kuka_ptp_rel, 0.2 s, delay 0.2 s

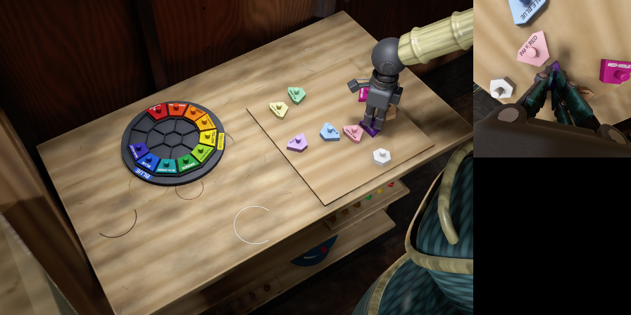R joints 157 51 0 123 -69 -50 5, 563 -451 46, 0 0 -100, 46 -89 0, 10. Torso joints 446. Base. Camera 37 391 1188, 47 -34 -81, -63 -78 -4

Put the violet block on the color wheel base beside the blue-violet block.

PTP_REL {A1 2.55, A2 -0.11, A3 -0.12, A4 0.17, A5 1.66, A6 -1.90, A7 -0.96}
GRIP(0.0)
